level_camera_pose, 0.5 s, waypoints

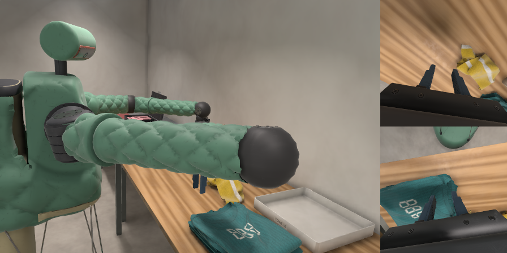R 54 463 984, 0 100 0, -50 0 87, 38. L 79 463 1482, 2 100 0, 79 -1 -62, 41. Base. Camera 644, 1 23 97, 100 -5 0
R514616496500600500450500587038 L520616620502600500579499438041 B500500500

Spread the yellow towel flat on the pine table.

R519617503504600498420504560041 L514621604541591494585460466038
